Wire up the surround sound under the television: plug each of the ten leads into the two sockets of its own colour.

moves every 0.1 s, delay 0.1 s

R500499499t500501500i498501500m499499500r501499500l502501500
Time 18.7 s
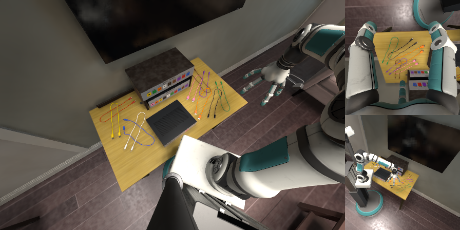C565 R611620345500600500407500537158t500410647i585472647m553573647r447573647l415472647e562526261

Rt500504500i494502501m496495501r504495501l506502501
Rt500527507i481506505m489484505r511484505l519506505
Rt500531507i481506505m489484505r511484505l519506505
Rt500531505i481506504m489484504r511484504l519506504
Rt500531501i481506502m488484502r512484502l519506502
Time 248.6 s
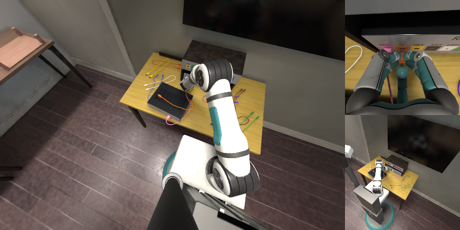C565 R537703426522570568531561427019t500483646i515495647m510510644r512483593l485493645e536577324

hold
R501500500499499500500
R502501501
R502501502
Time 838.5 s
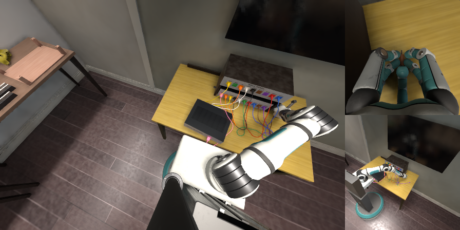C565 R720715363545569556510559420019t500478647i521493647m507507644r512483593l488495645e628601290

hold
Rm489492491l514508490
Rm489493492
hold
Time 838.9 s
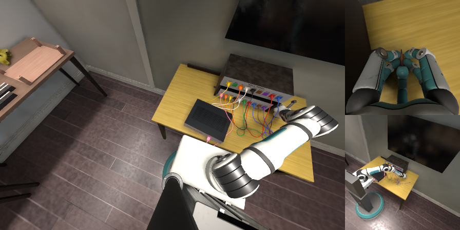C565 R719715363545569556510559420019t500478647i521493647m508504643r512483593l489494645e628601290

Rl514507490
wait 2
R498495501
R498491500
R499486497
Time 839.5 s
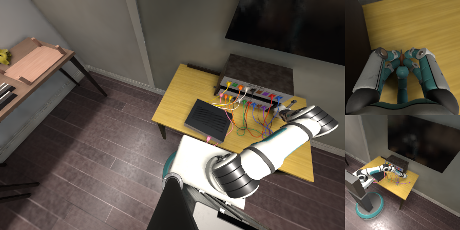C565 R719715363545569556510559420019t500478647i521493647m508504643r512483593l489494645e628599290

R499485493
R499489494
hold
hold
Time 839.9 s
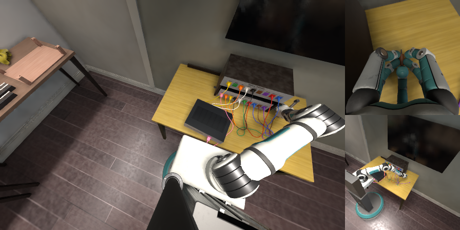C565 R720710361546569556510558419019t500478647i521493647m508504643r512483593l489494645e628595289

hold
R499498499
hold
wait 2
R500486496
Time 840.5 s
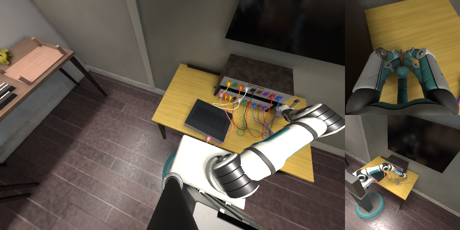C565 R720710361546569556510558419019t500478647i521493647m508504643r512483593l489494645e628595289

R500473490500499501500
R497473478499497502500
R493481466498496502500
R488484461498496502500
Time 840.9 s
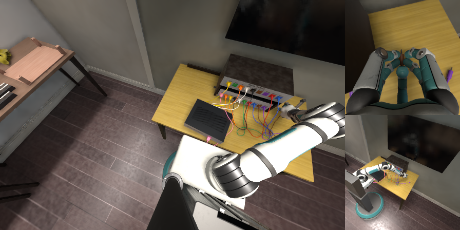C565 R719700352543571556512557419019t500478647i521493647m508504643r512483593l489494645e627584284

R484483462498497502500
R482479467499497502500
R482475472
R482472475499498500500
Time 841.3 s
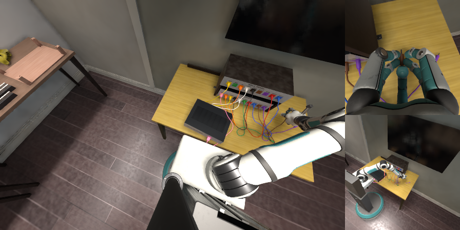C565 R712692338539572557514557419019t500478647i521493647m508504643r512483593l489494645e624571276

R482471477499498500500
R482471478
R482471480500499499500
R482471481
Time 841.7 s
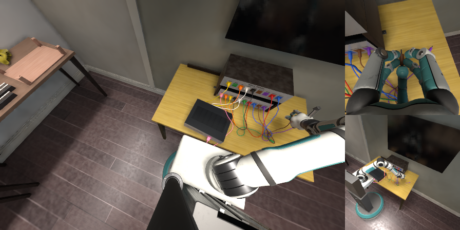C565 R704679329538572557516556419019t500478647i521493647m508504643r512483593l489494645e617557270

R481472482500499499500
R478474485
R476476488501498500500
R473479492
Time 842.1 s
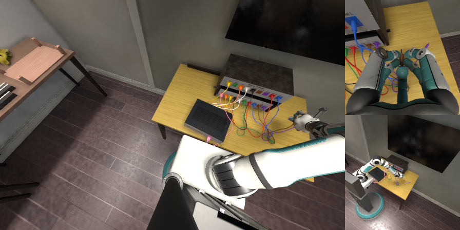C565 R696668322538572558518556419019t500478647i521493647m508504643r512483593l489494645e608546264

R471482495500498500500
R469485500500498500500
R469487503500498500500l515507490
R468489505500497500500
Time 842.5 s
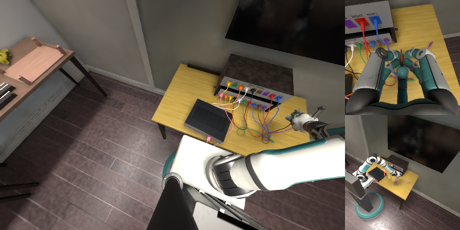C565 R683661322537571559520556420019t500478647i521493647m508504643r512483593l489494645e598539262

R468490507500497501500
R468491508501498501500
R468492509501497501500
R469494511500497501500
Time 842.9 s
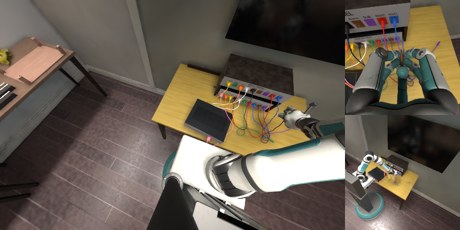C565 R669658325534571561523557421019t500478647i521493647m508504643r512483593l489494645e589534261

R470495513500497501500
R472496517501497500500
R474497520501497500500
R478500524501496500500
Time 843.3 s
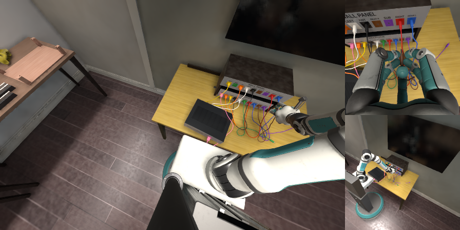C565 R657656333531571563526557422019t500478647i521493647m508504643r512483593l489494645e583531263

R484503527501496500500
R489506530501497500500
R491507531501497500500
R493508531501497499500
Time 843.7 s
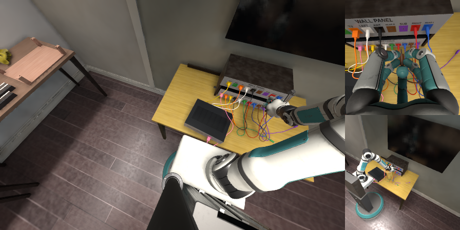C565 R651659346528570565530558424019t500478647i521493647m508504643r512483593l489494645e584533269

R495510530
R497513528501498499500
R500514526501498499500
R503514520
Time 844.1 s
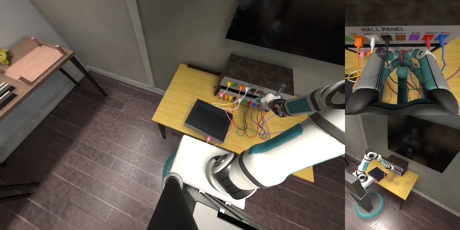C565 R650664359527569567533558426019t500478647i521493647m508504643r512483593l489494645e588538277

R503513514
R502507506
hold
hold
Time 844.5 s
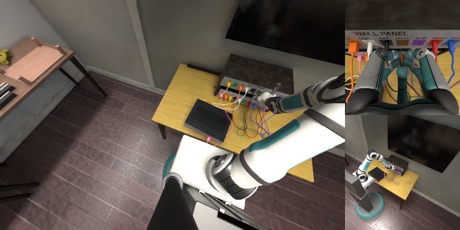C565 R651668363527569567533558426019t500478647i521493647m508504643r512483593l489494645e591541281

R499499499
hold
hold
hold
R503502506496503501500
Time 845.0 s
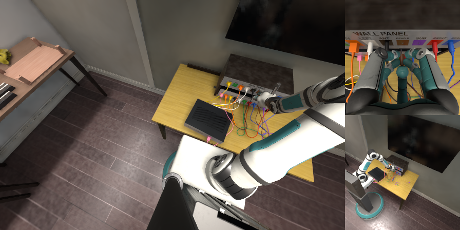C565 R651668363527569567533558426019t500478647i521493647m508504643r512483593l489494645e591541281

R506503513493505503500
R505502512494504502500
R503499506
R502498503
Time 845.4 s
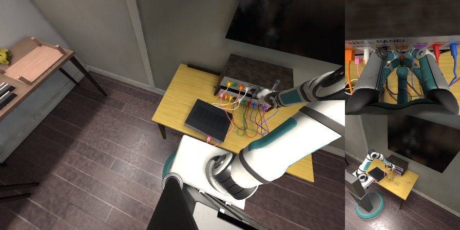C565 R653670367529575560528553420019t500478647i521493647m508504643r512483593l489494645e591543284

R502499504
hold
hold
hold
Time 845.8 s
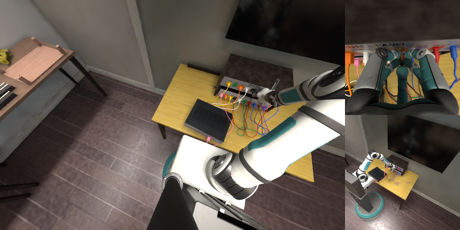C565 R653670369529575560528553420019t500478647i521493647m508504643r512483593l489494645e591543285

hold
hold
R501499503
R502499506
R503498507
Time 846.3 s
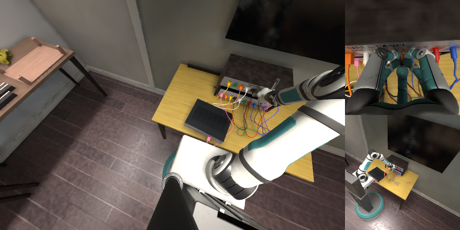C565 R654670370529575560528553420019t500478647i521493647m507505643r512483593l488495645e591544286

R503498507
R503498506t500498500
Rt500496500i501499501
R501499503t500495500i502498501
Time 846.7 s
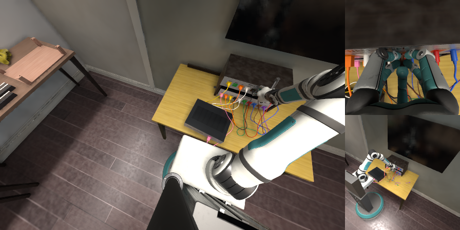C565 R654669371529575560528553420017t500480645i520494646m507507643r512483593l488496645e592544287

R500499501t500494501i504496502
Rt500494502i505496502m490490491
Ri505495502
hold
hold
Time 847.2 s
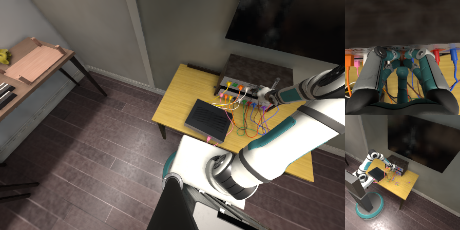C565 R654670370529575560528553420019t500478645i521493646m507506643r512483593l488495645e591544286

hold
Rt500501502i501500500m505506500l493498500
Rt500502503l492498500
Rt500502503i501501501m505507500
Ri502499501m505507500l495498500
Rt500495502i503496502m503505501l499499501
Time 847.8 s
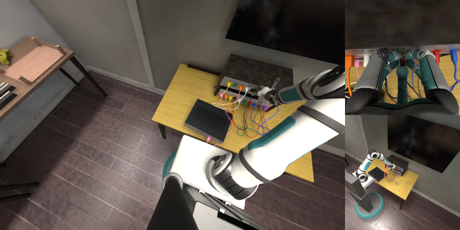C565 R654669371529575560528553420021t500482647i520495646m512511643r512483593l482494644e591544286

Rt500492501i504494503m501502501l502500501
hold
Rt500496500i501498501l503501500
Rt500495500i502498500
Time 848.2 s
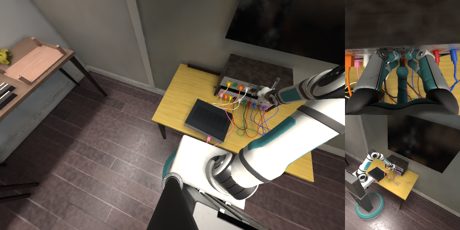C565 R654669370529575560528553420025t500480646i520494647m514514644r512483593l483493645e591544286

Rt500494500i503498500
Rt500493501i505496501
Rt500492503i506495502
R500499499501499500500t500492504i507495502
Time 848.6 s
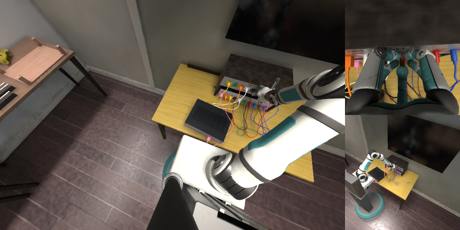C565 R654670370529575560528553420025t500479644i520494646m513514644r512483593l485494645e591544286

R497501492504496499500t500493506i508494504
R495501486507494498500
R497501488505496498500t500504500i497503500
R499499494m498499502l500501501
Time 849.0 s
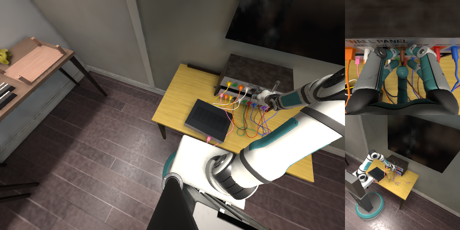C565 R653670367527570567534558426029t500473649i527489649m513514644r512483593l485494645e593544284

Rt500505497m497498502
Rm496498501l500501501
Ri499500499m497499501
hold
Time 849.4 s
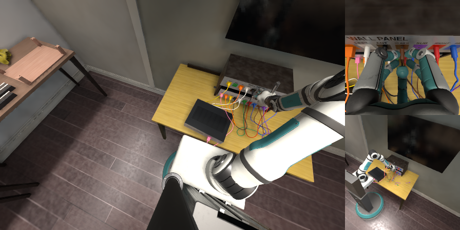C565 R653670366526570567534558426023t500478646i521493647m510513646r512483593l484495646e593544283

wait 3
Rm494492497l510503498
Rm491488492l514505493
Rm491488492l514505492
Rm491488490l515505489
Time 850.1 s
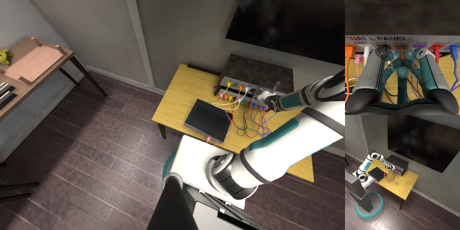C565 R653670366526570567534558426019t500478646i521493647m506507643r512483593l492496644e593544283

Rm490488489l515506489
R500499499501500500500m489489489l514507489
R500499499m489490490l513508490
hold
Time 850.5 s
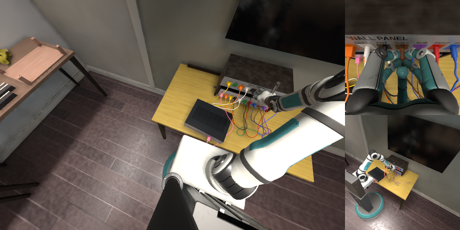C565 R653670366526569567534558426018t500478646i521493647m506505642r512483593l493495643e593544283

hold
R499499501
R499498504
R501497506
R503497509
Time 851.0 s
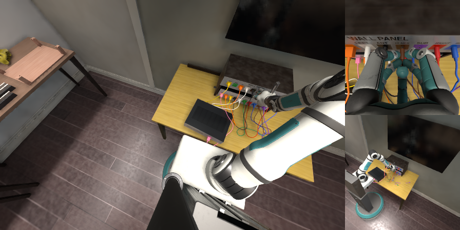C565 R652670367526570567534558426018t500478646i521493647m505506643r512483593l492497643e593544284

R505497512
R505496513
R505495512
R505493512
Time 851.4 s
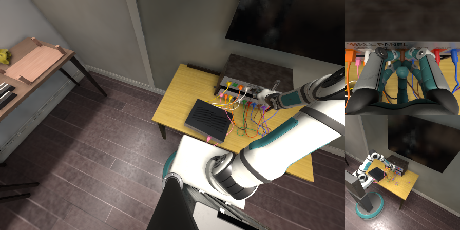C565 R654669370526570566533558426019t500478646i521493647m503509643r512483593l489500644e593544286

R504495511
hold
hold
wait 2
R501498504
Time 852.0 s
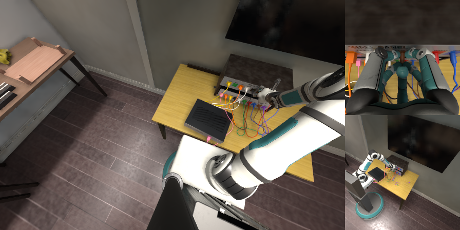C565 R654668371526570566533558425020t500478646i521493647m501512643r512483593l487503644e593544286

R499500499
R498502496
R497503494
Rm490489490l514506490
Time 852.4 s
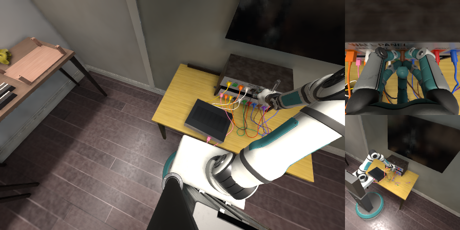C565 R653669368526570567534558426018t500478646i521493647m505507643r512483593l491498644e593544284

Rm488491491l512508491
R499499498l511509491
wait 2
Rm502503499l497500499
Rm505506500l492497500
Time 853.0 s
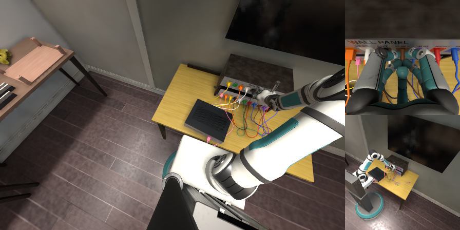C565 R653670368527569567534559426018t500478646i521493647m506506643r512483593l492497643e593544284

Rm505507500
Rm505507500l492497500
Rm503505503l496499502
Rm500502503l499500502
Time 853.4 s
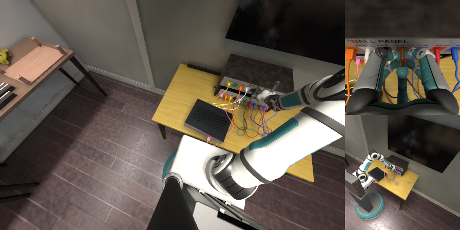C565 R653670368526569567534558426024t500478646i521493647m511513642r512483593l484494643e593544284

Rm497498502l502501502
Rm498499502l502501502
hold
hold
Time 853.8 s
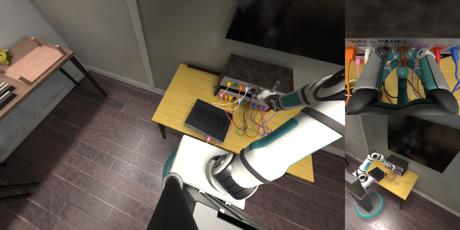C565 R653670368526569567534558426024t500478646i521493647m510513646r512483593l484494646e593544284

hold
R499487490500501500500
R500476480500502500500
R508476468500504500500
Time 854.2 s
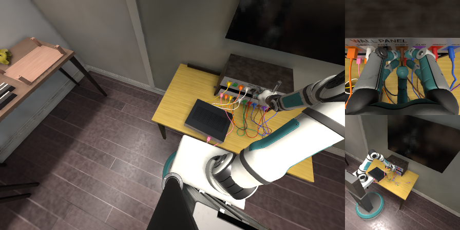C565 R653665364528569567533558426024t500478646i521493647m510514646r512483593l484495646e590540280

R518485459500506501500
R527494457499507501500
R531499458499508501500
R533502460500508500500
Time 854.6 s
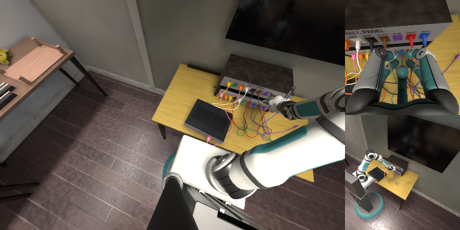C565 R663661346533570563524558422024t500478646i521493647m510514646r512483593l484495646e591537271

R534503461500508500500
R536507464499509500500
R539511468499509499500
R541516473499508499500
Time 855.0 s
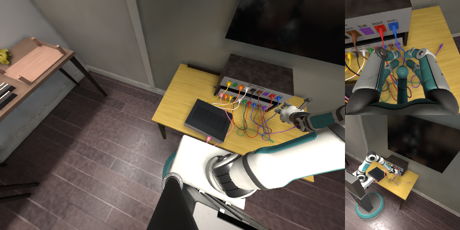C565 R680665331541570558514558420024t500478646i521493647m510514646r512483593l485495646e598540267

R542520479499508500500
R542525485500508500500
R541528490500508500500
R540530493499508500500
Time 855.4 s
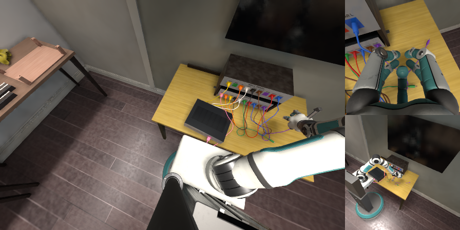C565 R698676323547571553505558418024t500478646i521493647m510514646r512483593l485495646e611550268

R539530496499508499500
R539532498500508499500
R538533498501508498500
R535535497501508498500
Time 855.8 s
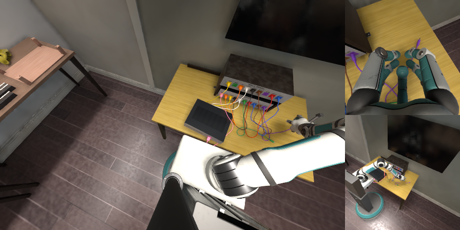C565 R716690322553571547496557418024t500478646i521493647m510514646r512483593l485495646e623566271

R529536497501507498500
R519533499
R509528500500502499500
R502515500
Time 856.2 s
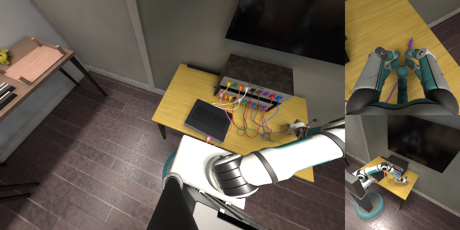C565 R725705321557570543491558419024t500478646i521493647m510514646r512483593l485495646e630581273

hold
R499498500
hold
hold
hold
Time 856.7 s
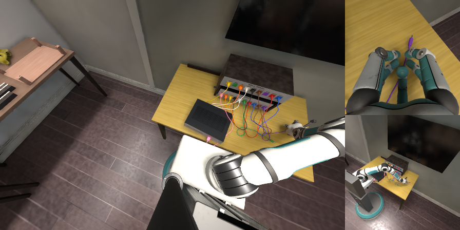C565 R725707321557570543491558419024t500478646i521493647m510514646r512483593l485495646e631582273

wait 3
R498498500
hold
R499498500
hold
hold
R515504504500503500500
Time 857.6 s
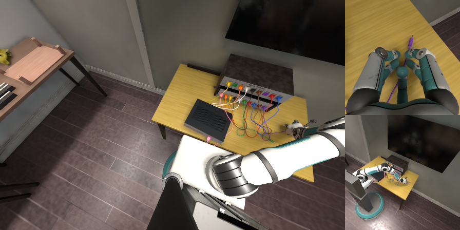C565 R725707321557570543491558419024t500478646i521493647m510514646r512483593l485495646e631582273

R532510509500505500500
R538513511500505500500
R535512510501505500500
R521510505
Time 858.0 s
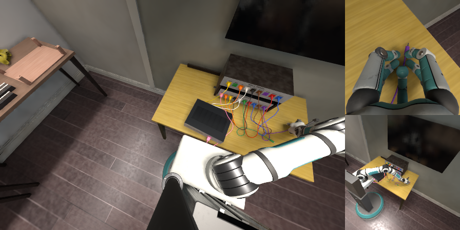C565 R738711325560570540485558420024t500478646i521493647m510514646r512483593l485495646e634596276

R507507501500502499500
R501504499
R499503499
hold
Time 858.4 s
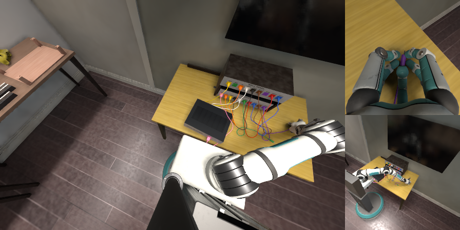C565 R742715326561569538484558420023t500478646i521493647m510513646r512483593l485494646e635600276

Rm498501501l499502501
Rm497502502l498503501
Rm497504502l497504502
Rm497505502l496505502
Rm498507502l496505502
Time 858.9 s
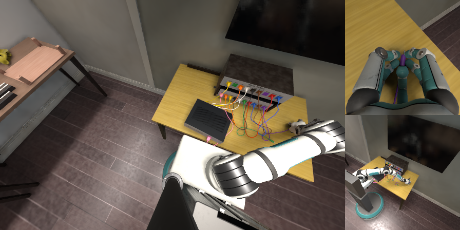C565 R743714326561569538484559421023t500478646i521493647m509512647r512483593l485495647e635600276

hold
hold
R498504499
R498505499
hold
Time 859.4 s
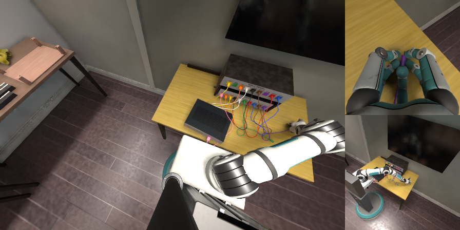C565 R743714326561569539484559421023t500478646i521493647m509513647r512483593l485496647e635600276

Rm501500499l499498499
Rm502500498l498497498
Rm503502498l496496499
Rm494493498l508503498
